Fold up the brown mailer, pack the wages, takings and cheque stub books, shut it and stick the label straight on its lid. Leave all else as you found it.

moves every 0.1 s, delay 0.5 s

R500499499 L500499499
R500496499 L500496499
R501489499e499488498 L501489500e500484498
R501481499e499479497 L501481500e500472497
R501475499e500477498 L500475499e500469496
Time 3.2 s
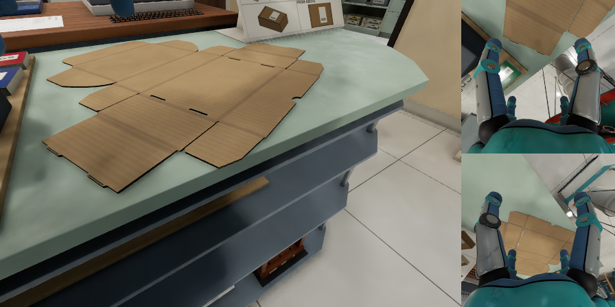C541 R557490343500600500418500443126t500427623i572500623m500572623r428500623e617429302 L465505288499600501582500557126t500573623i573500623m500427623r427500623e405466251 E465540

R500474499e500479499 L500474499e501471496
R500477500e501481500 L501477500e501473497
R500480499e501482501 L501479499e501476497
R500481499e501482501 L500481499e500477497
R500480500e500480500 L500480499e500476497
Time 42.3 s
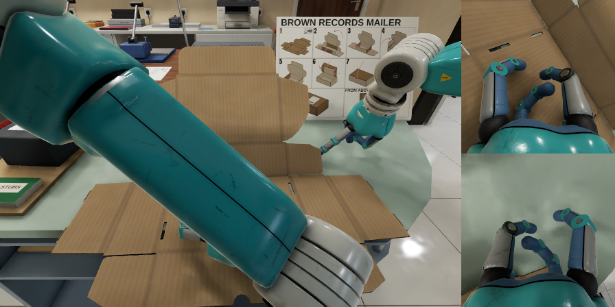C535 R572571357509592537531533411000t500488620i539500623m500483587r406500611e606509277 L492574309455555571487418556000t500512619i534500623m500517587r402500607e460501287 E501535

hold
hold
R492496491498499505500
R484492481495500509500
R486486473494504506500
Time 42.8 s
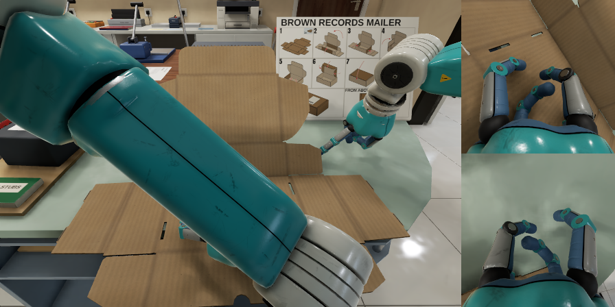C536 R572571357509592537531533411000t500488620i539500623m500483587r406500611e606509277 L492574309455555571487418556000t500512619i534500623m500517587r402500607e460501287 E501535

R490482469494509500500
R489483467495513498500
R488486469496515498500
R486490472496517499500
R483494475496518499500
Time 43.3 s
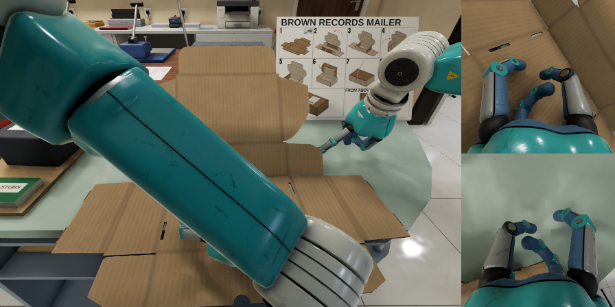C536 R567569352502594533528531409000t500488620i539500623m500483587r406500611e609509274 L492574309455555571487418556000t500512619i534500623m500517587r402500607e460501287 E501535

R481497477496518499500
R479499480497518500500
R477502483499518501500e484506506
R476505487500518501500e486499509
R475508490500518501500e483498510
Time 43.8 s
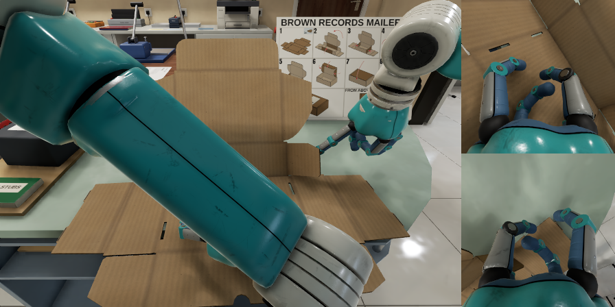C535 R561562335512596524502524403000t500488620i539500623m500483587r407500611e608511274 L492574309455555571487418556000t500512619i534500623m500517587r402500607e460501287 E501535

R474512493500518502500e479501509
R474518500501518502500e475503509
R475520502500517502500e473506506
R484503486498513501500e488502503
R495484466495509500500e508489504
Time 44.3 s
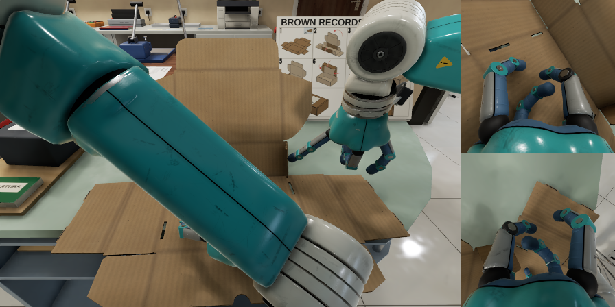C535 R549563325518597516468522408000t500488620i539500623m500483587r407500611e600513277 L492573309455555571487418556000t500512619i534500623m500517587r402500607e460501287 E501535

R503474459494508501500e521478507
R508470460493508503500e526472507
R514467463492508505500e532466504
R518467467493508507500e535469497 L500503498
R517480468497505507500e533485488 L499494497496499506500e506494500
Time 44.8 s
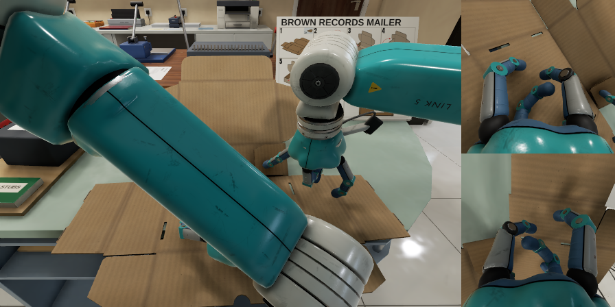C536 R537567317520598508441519421000t500488620i539500623m500483587r406500610e593512281 L492574309456555571487418556000t500512619i534500623m500517587r402500607e460501287 E501535

R514495468501501506500 L498483497496497504500e503486505
R511503468503499506500 L499472500495498499500r499500499
R509506468504499506500 L500468503494501492500
R508509468504499505500 L501473507492504485500
R506511470504499505500 L502481509490506481500
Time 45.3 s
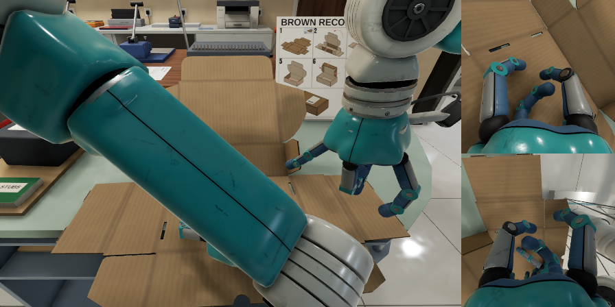C536 R543553299512599496430506429000t500488620i539500623m500483587r406500610e609499280 L492573308455555570487418557000t500512619i534500623m500517587r402500607e461500288 E501535

R504514471503499505500 L503486510490506480500
R503516471503499505500 L503489510490506479500
R501518472503499504500 L503492510490507478500
R499520474503499504500 L503494510490507478500
R496522476503499504500 L503496511490507479500
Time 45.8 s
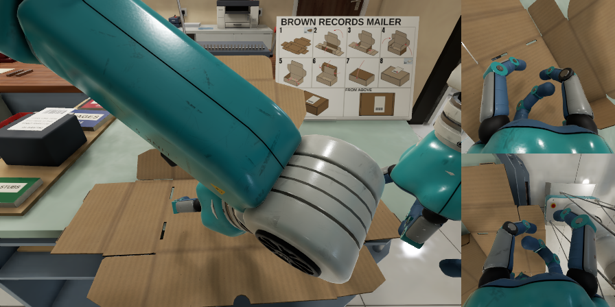C536 R548556281501600503430502428000t500488620i539500623m500483587r405500610e621503268 L492560310466569563477428566000t500512619i534500623m500517587r402500607e448487296 E501535

R495524479503499503500e502516483 L503498510489507479500
R493525482503499503500 L503501510489507478500e461503493
R491527484503500504500 L503504511490506478500
R489528487503500504500 L503511510490506479500
R487528491503499503500 L503518509491506481500
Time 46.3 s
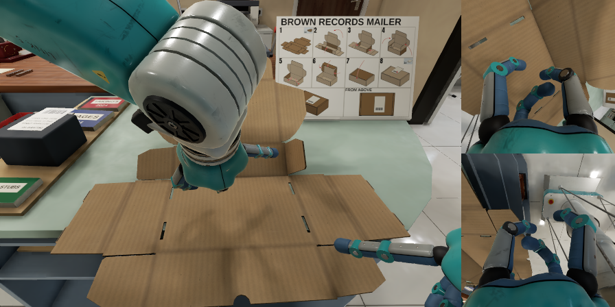C536 R548568265491599509432500427000t500488620i539500623m500483587r405500610e626511256 L495556316509587548462458583000t500512619i534500623m500517587r402500607e423483298 E501535

R485527497503499503500 L501523506495504487500
R483526501502500503500e486516497 L500524502e500515496
R481523506502500502500e482515502 L499519499
R479519511502500502500e481514505 L497513499
R478513517502500502500e480510509 L495511499
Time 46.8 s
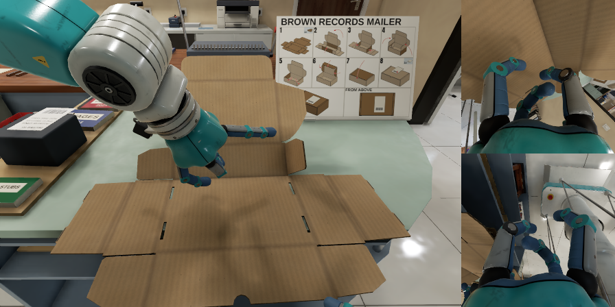C536 R544582258485598514433500426000t500488620i539500623m500483587r405500610e623522247 L497560321545585529463488592000t500512619i534500623m500517587r402500607e407489294 E501535

R479507520 L495512499
R487502514 L497510500
hold
hold
hold
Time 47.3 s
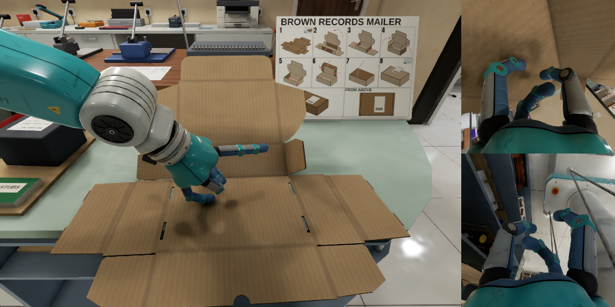C536 R533595261480596518433500426000t500488620i539500623m500483587r405500610e614529248 L497570322552581526464493593000t500512619i530500621m500517587r402500607e407494292 E501535

hold
hold
hold
R500498500
hold
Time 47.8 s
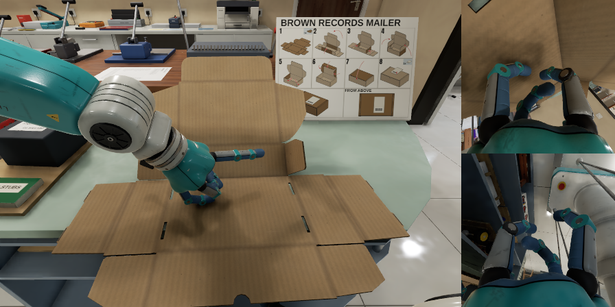C535 R528596266480596518433500426000t500488620i539500623m500483587r405500609e611531251 L496572322551582526464493593000t500512619i523500619m500517587r402500607e407495292 E501535

hold
hold
R493488500
R486476500
R487469501498500499500
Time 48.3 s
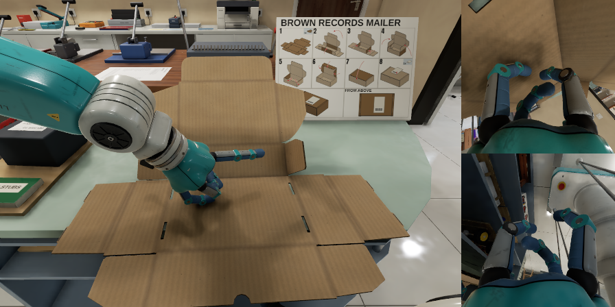C535 R528596266480596518433500426000t500488620i539500623m500483587r405500609e611531251 L496572322551582526464493593000t500512619i523500619m500517587r402500607e407495292 E501535

R492465503497500497500e490495519
R496464508497500496500e491491522
R498465513497500496500r495500495e492488523
R498467519496500496500
R498471525494500494500
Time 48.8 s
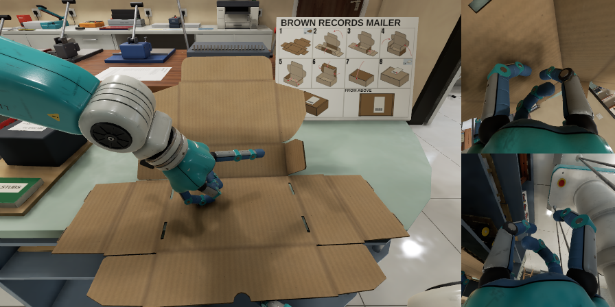C535 R525588266481597517433500426000t500488620i539500623m500483587r406500611e608531254 L496572322551582526464493593000t500512619i523500619m500517587r402500607e407495292 E501535

R499476529493500492500
R498480532492501491500
R498485533490501489500e478479529
R497490533488501488500e475471533
R497498530489501489500e476472529
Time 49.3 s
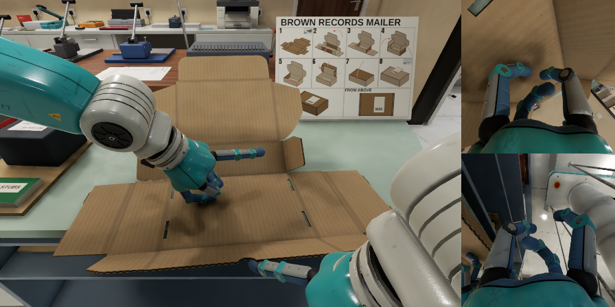C536 R524571272490599508433500425000t500488620i539500623m500483587r413500616e602524266 L496572323551582526464492593000t500512619i521500619m500517587r402500607e407495292 E501535

R498504525492501491500e479478520
R499504514495501495500e487488511
R500502506
R501501503500502499500
hold
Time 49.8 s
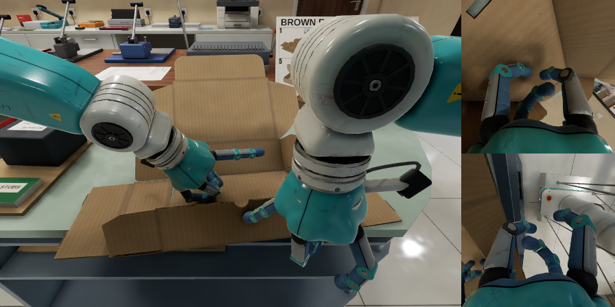C536 R523565288511599490434500425000t500488620i539500623m500483587r410500614e590512282 L496572323551582526465492593000t500512619i521500619m500517587r402500607e407495292 E501535

hold
hold
hold
R501501501501502500500
R502499488506502505500
R504497473511502511500
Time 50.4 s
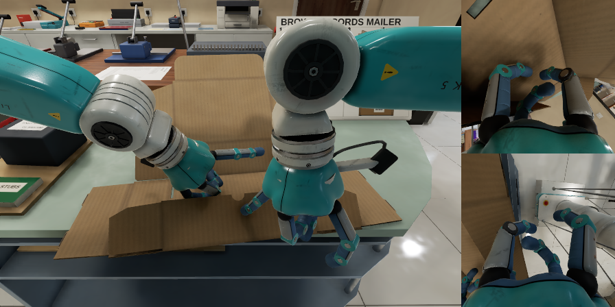C535 R523565291514598486434499425000t500488620i539500623m500483587r410500614e587508285 L496572323551582526465492593000t500512619i521500619m500517587r402500607e407495292 E501535

R504503466513501513500
R503511466512501513500
R509517467508503509500
R518517470503506504500
R530510477496509498500
R541501486490512493500
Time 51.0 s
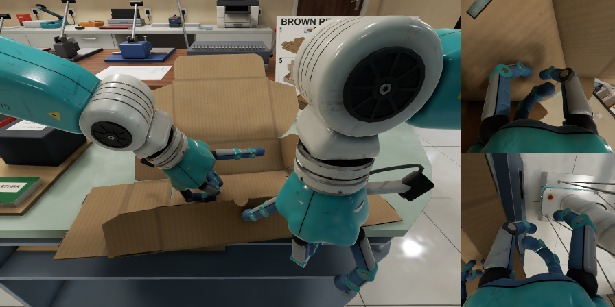C536 R524567279498600503433500425000t500488620i539500623m500483587r407500612e597512279 L496572323551582526465492593000t500512619i521500619m500517587r402500607e407494292 E501535

R544495492487513491500e527484491
R544492493486513490500
R543490495487512490500
R540491496488511490500
R524494498492507494500
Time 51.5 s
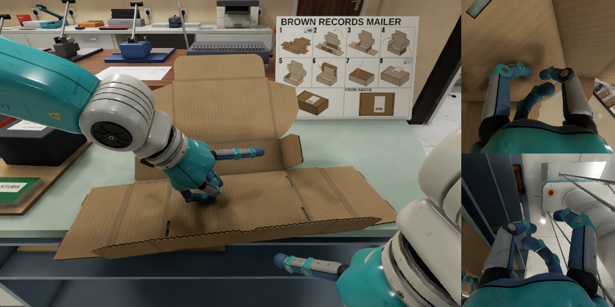C536 R537572268497600501424498435000t500488620i539500623m500483587r407500611e611517267 L496572323551582526465492593000t500512619i521500619m500517587r402500607e407494292 E501535

R507497499
hold
hold
R507495517500496499500
R513489534500493499500
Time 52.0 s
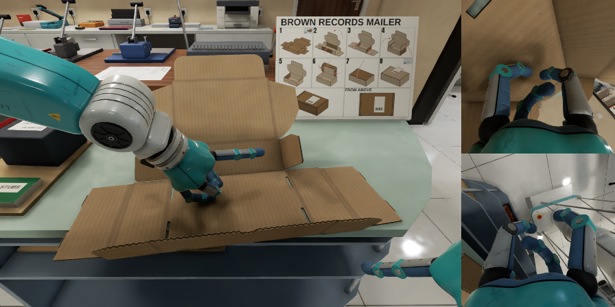C536 R557569265511597479412500453000t500488620i539500623m500483587r407500611e623508262 L496572323551582526465492593000t500512619i521500619m500517587r402500607e407495292 E501535

R506485540499497500500
R494484537498502499500
R483484533496505499500
R474485529495508500500 L500505498
R467488522494509503500
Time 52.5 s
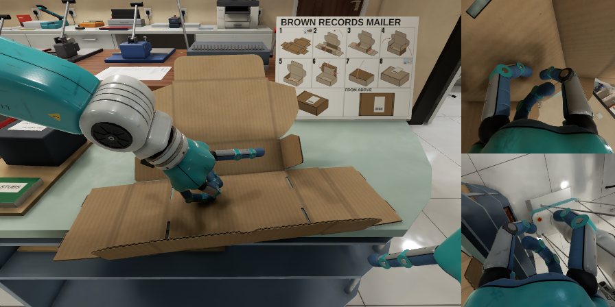C536 R561566272513597479414500449000t500488620i539500623m500483587r407500611e624505264 L496572323551582526465493593000t500512619i521500619m500517587r402500607e407495292 E501535

R462491514493508505500
R461494502491504504500
R462496490490500503500
R468500478492499501500e476506509
R476503474494499500500e484499508
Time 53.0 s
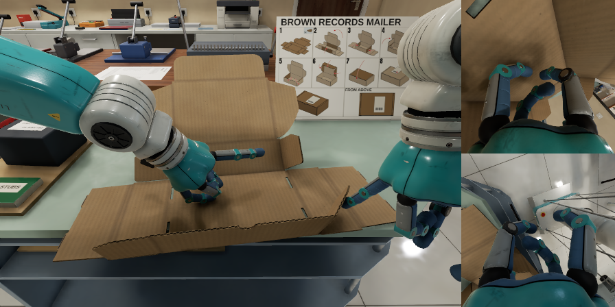C536 R550559288509595470409496458000t500488620i539500623m500483587r408500613e612503276 L496572323551582526464493593000t500512619i521500620m500517587r402500607e407495292 E501535

R488500495501500501500e494493506
R498494521508501504500
R507485529511504509500
R514478525512507513500
R527479517512505512500
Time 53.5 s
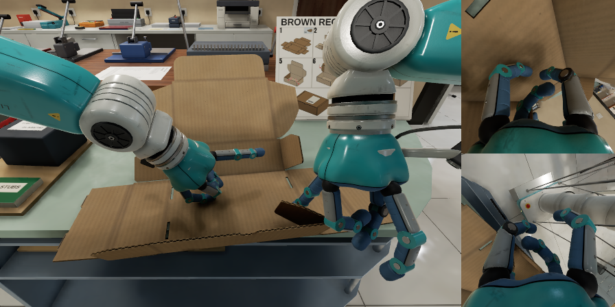C536 R532558281505589455408487462000t500488620i539500623m500483587r406500611e598506282 L496572323551582526464493593000t500512619i521500620m500517587r402500607e407495292 E501535

R537485510511502508500
R543490507509499504500
R543493509506496500500
R534494518501490494500
R524493526496485489500
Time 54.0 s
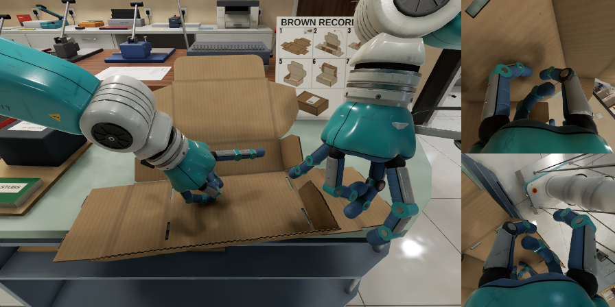C536 R537551293487596473409478466000t500488620i539500623m500483587r406500611e611499278 L496572323551582526464493593000t500512619i521500620m500517587r402500607e407495292 E501535

R519493531494483487500
R519495533494482486500
R520498535494482486500e471484526
R518502538494482487500e468477526
R517510543495483488500e462482525
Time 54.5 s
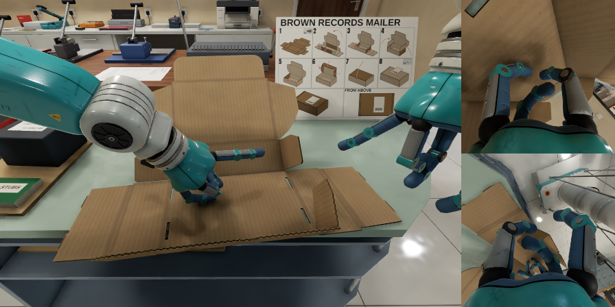C536 R557547302495597478414484452000t500488620i539500623m500483587r406500611e621492274 L496572323551582526465493593000t500512619i522500620m500517587r402500607e407495292 E501535

R516518544496486490500
R511530536498491493500
R506538525499495496500
R503527513
R501509503
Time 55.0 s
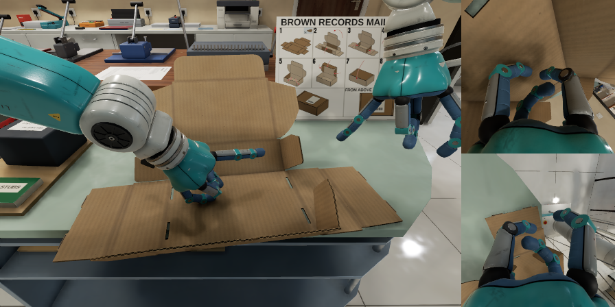C536 R568547323528591470432497427000t500488620i539500623m500483587r406500611e604482288 L496572323551582526464493593000t500512619i522500620m500517587r402500607e407495292 E501535

hold
hold
hold
hold
R500511498
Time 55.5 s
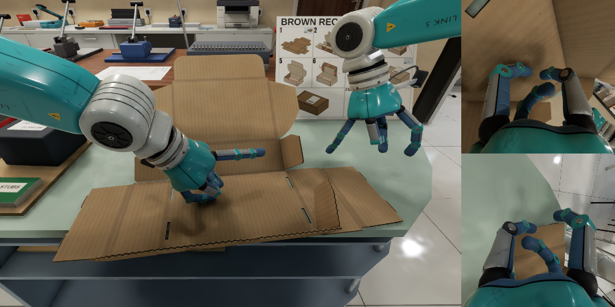C536 R572560335537588471439499421000t500488620i539500623m500483587r406500611e589489292 L496572323551582526464493593000t500512619i522500620m500517587r402500607e407495292 E501535

R500522497
R500521496
R500513496
R500506493
R501503487
R502502483499502499500
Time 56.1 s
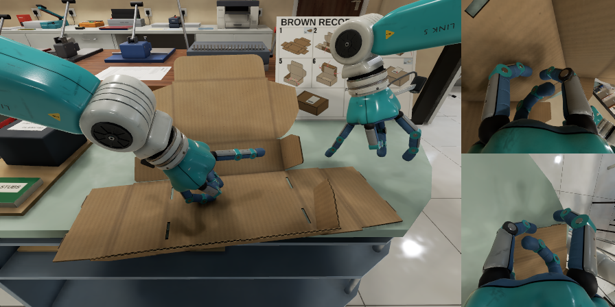C536 R572565334537588471439500421000t500488620i539500623m500483587r406500611e588492291 L496572323551582526464493593000t500512619i522500620m500517587r402500607e407495292 E501535

R502501482499505499500
R502500481498506499500
R502500481498505499500
R501500482498505499500
R501499484498505499500
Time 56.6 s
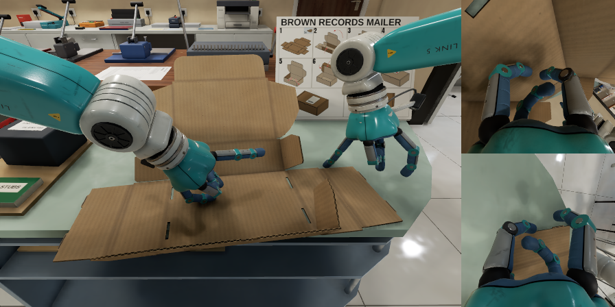C536 R572568330536589472437500422000t500488620i539500623m500483587r402500607e593493290 L496572323551582526464493593000t500512619i522500620m500517587r402500607e407495292 E501535

R501495490498503499500
R500488495
R500474494499500500500
R499465488501501501500
R497477476505501504500
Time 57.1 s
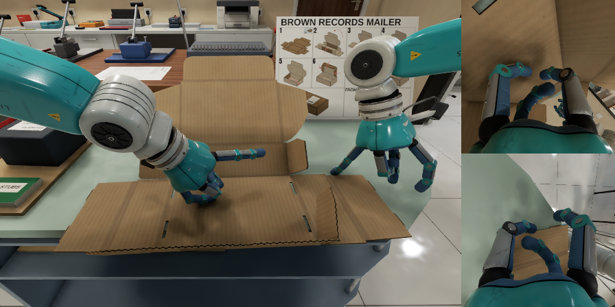C536 R573568321533589468429500429000t500488620i539500623m500483587r402500607e600493287 L496572322551582526464493593000t500512619i522500620m500517587r402500607e407495292 E501535

R494494465509502508500
R493504460512502511500
R493506460513502512500
R492510461514502513500
R492515463514501514500
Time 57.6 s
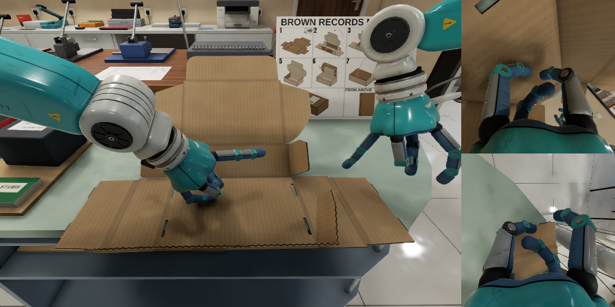C536 R572557314530591470428500431000t500488620i539500623m500483587r405500610e609487284 L496572322551582526464493593000t500512619i522500620m500517587r402500607e407495292 E501535

R492519466514499514500
R492522469514499514500
R492527473515498515500
R493530478515497515500
R494532483515496515500
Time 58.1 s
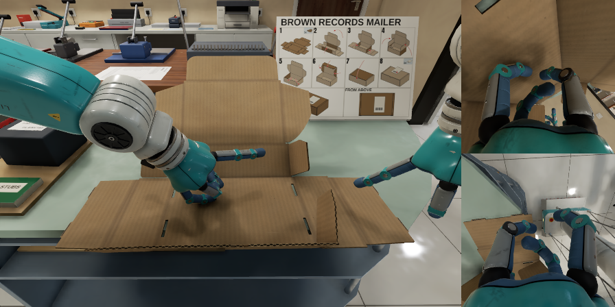C536 R568563293506600494426500433000t500488620i539500623m500483587r405500610e628489268 L496572322551582526464493593000t500512619i522500620m500517587r402500607e407495292 E501535

R495535487515496515500e508521463
R496538492514495514500e503524465
R495539498514494513500e498531463
R497538506512495511500e492534466
R498533512510496509500e489530476
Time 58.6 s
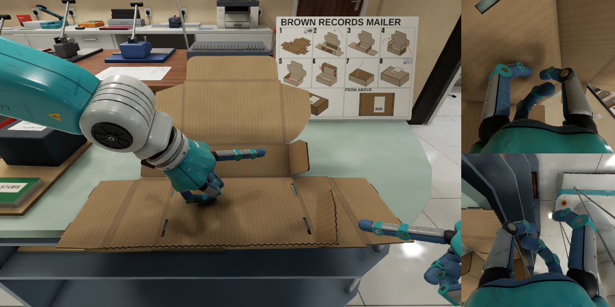C536 R562581279474594523430498429000t500488620i539500623m500483587r405500610e638499247 L496572322551582526464493593000t500512619i522500620m500517587r402500607e407495292 E501535

R499520510506498506500e492519488
R500506504502499502500
R500499501
hold
hold
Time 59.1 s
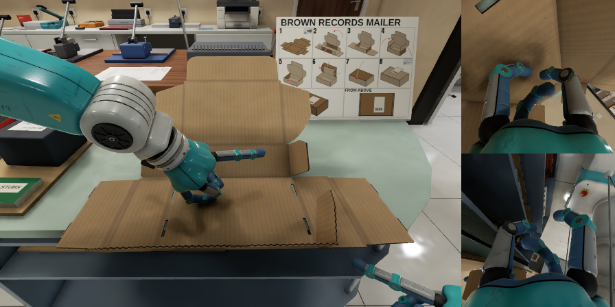C535 R560600280454580537437500423000t500488620i539500623m500483587r405500610e636514230 L496572322551582526464493593000t500512619i522500620m500517587r402500607e407495292 E501535

hold
R502498512500499500500e498499507
R504497523500498500500e498497515
R503493523e499495515
R502488516e501494509
R502482506498502498500e503496498
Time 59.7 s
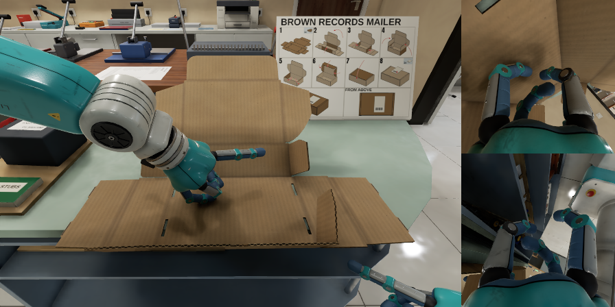C535 R559601281452579538437500422000t500488620i539500623m500483587r405500610e635515229 L496572322551582526464493593000t500512619i522500620m500517587r402500607e407495292 E501535

R500478497496505495500
R497476493494507495500
R495476493492509495500
R492477493491511495500
R489477493490511496500
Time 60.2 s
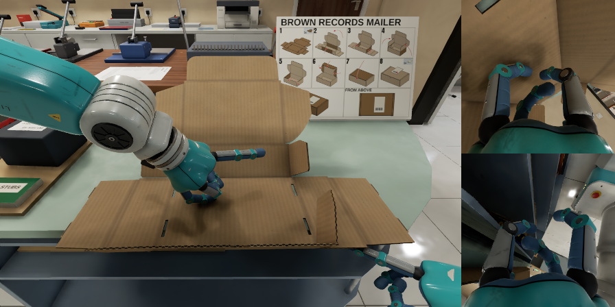C536 R561598290452579537438500421000t500488620i539500623m500483587r405500610e636513234 L496572322551582526464493593000t500512619i522500620m500517587r402500607e407495292 E501535

R487477494489510497500
R486478496489508498500r495500495e493502519
R484480497490507499500e492502521
R482480497490506499500
R481481497490505499500
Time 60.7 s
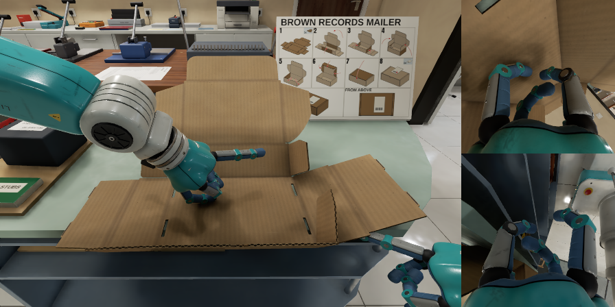C536 R559586286466588532426496433000t500488620i539500623m500483587r408500612e635514233 L496572322551582526464493593000t500512619i522500620m500517587r402500607e407495292 E501535

R480483498490505499500
R478485498490505499500
R478488499491504500500
R485492500495502500500
hold
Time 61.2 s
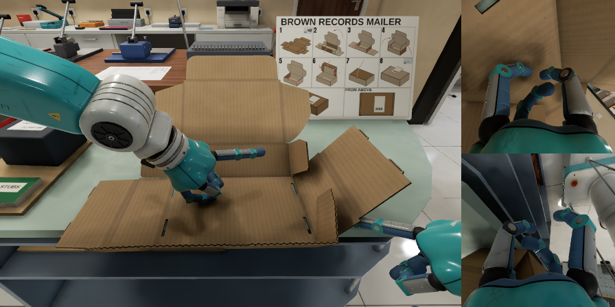C536 R552575283474595518417487446000t500488620i539500623m500483587r410500614e630516243 L496572322551582526464493593000t500512619i522500620m500517587r402500607e407495292 E501535

hold
R501501500501498501500
R512508502507496501500
R525517502513493501500
R530523497516491502500
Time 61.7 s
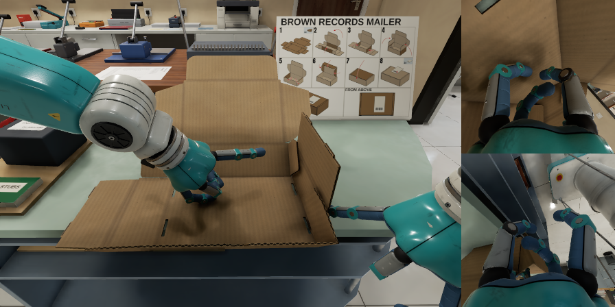C536 R543569282477597506412482456000t500488620i539500623m500483587r409500613e623519251 L496572322551582526464493593000t500512619i522500620m500517587r402500607e407495292 E501535

R527525491516490503500
R521520487515489503500e520487465
R517514486514489503500
R513508487513488504500
R510505489512489504500
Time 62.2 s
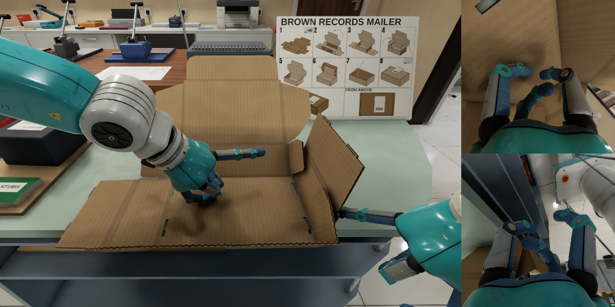C536 R550574283474595517416487447000t500488620i539500623m500483587r407500611e631516240 L496572322551582526464493593000t500512619i522500620m500517587r402500607e407495292 E501535

R506502493507493502500e505495483
Re501500492
hold
hold
R495480498491499501500t500489503i487500500m500512518r522500511 L495488500500501501500
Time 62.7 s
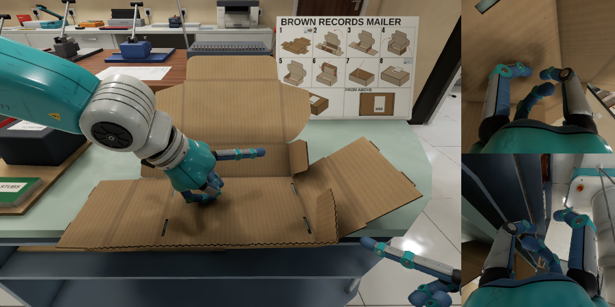C536 R560583276462586534430498429000t500488620i539500623m500483587r407500611e640509224 L496572323551582526464493593000t500512619i522500620m500517587r402500607e407495292 E501535

R489461496482497501500t500487503m500541536r567500512 L489471502500503502500
R485454495478496499500t500489502m500536530e503471545 L480465505501505504500e486461505
R481455494477496498500m500532518 L471471505501506507500
R477455495478496497500m500517506 L465478506502507510500
R471456497479496496500m500509503r505500499 L461485508502507511500
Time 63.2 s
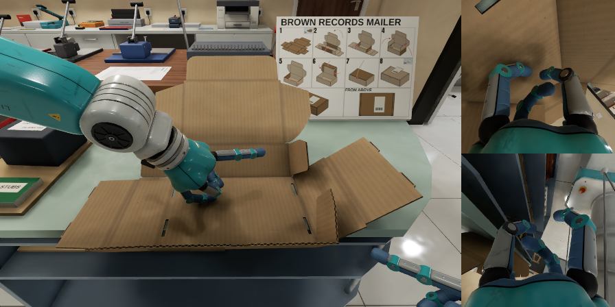C535 R561583275459585534433498426000t500487620i539500623m500484588r407500612e641507224 L496572322551582526465493593000t500512619i523500620m500517587r402500607e406493292 E501535

R466460501481496494500t500498500 L459492509502506511500e489476496
R462463505484497492500 L459496510502506512500
R459469510488498491500t500499501 L459499511503507513500
R457476516491498491500 L459501511503506513500
R458484523496498491500 L460502513503505513500
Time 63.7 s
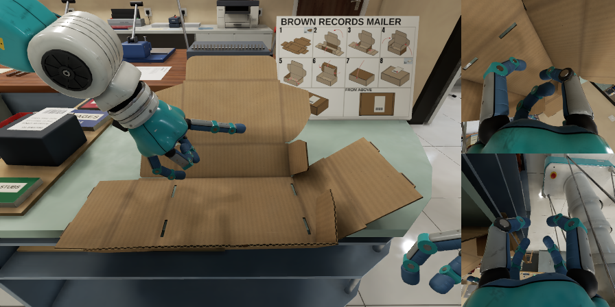C536 R551559272462592496437471428036t500475623i527500623m500524622r472500623e637498249 L481557325542588523476487596000t500512619i533500623m500517587r402500607e398474292 E501535

R460493529501499491500 L461504513503505513500e498492499
R463501534505500492500 L461506514503506514500
R467508537508500493500 L462508515504506514500
R472514538511500495500 L463509515505505514500
R476519538513501497500 L464511516504504514500
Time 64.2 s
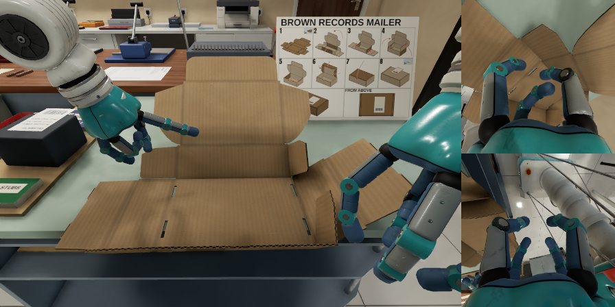C536 R530543277478594472435465433040t500473623i527500623m500527623r473500623e610499279 L458557331524594523491478597000t500512619i533500623m500517587r402500607e392466289 E501535

R481524539513501498500 L465512518505504515500
R486530537513501499500 L469513520505505515500
R491536530512501500500 L480514521505505515500e517511509
R494541522510501500500 L491515520505505514500e523512511
R497537512 L500510513504503507500
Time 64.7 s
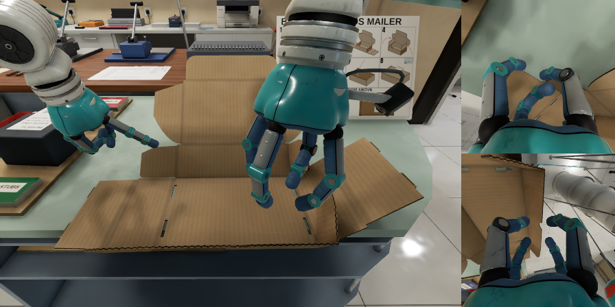C536 R510548300492599488431486429040t500473623i527500623m500527623r473500623e586496290 L434562341498596529509471595000t500512619i534500623m500517587r402500607e392465289 E501535

R499529503502500500500 L504505505501502500500
R500518499 L506502502500501496500
R501512498 L507501501499501496500
R501509499 L507502501499501496500
R500507499 L506502501499501496500
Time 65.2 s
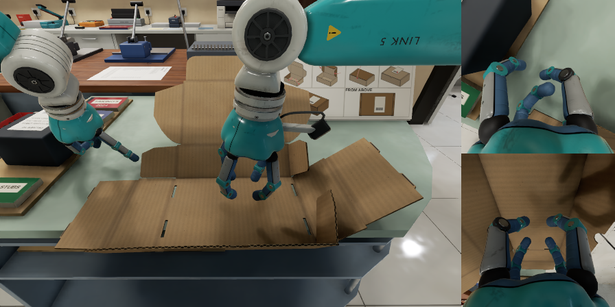C536 R505566315493600505431499428040t500473623i527500623m500527623r473500623e577503289 L424570351479590538524468591000t500512619i534500623m500517587r402500607e399471293 E501535

R500507499 L503501500
Ri501500501
Ri501500502
hold
L502498499500500499500
